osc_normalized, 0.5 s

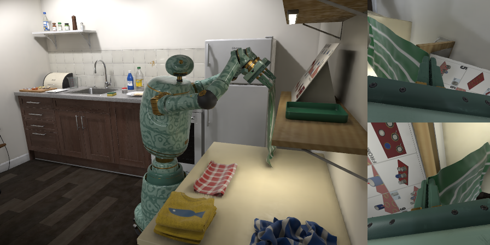R 656 -148 1203, 76 0 -66, -66 0 -76, 2. L 661 144 1206, 76 0 -65, 65 -1 76, 2. Base. Camera 725 -1521 1392, -34 90 -27, 94 35 -2

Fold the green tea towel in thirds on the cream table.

[-0.394, 0.001, -0.188, -0.003, 0.220, 0.003, 0.98, -0.391, -0.001, -0.185, -0.013, 0.211, 0.003, 1.00, 0.000, 0.000, 0.000]
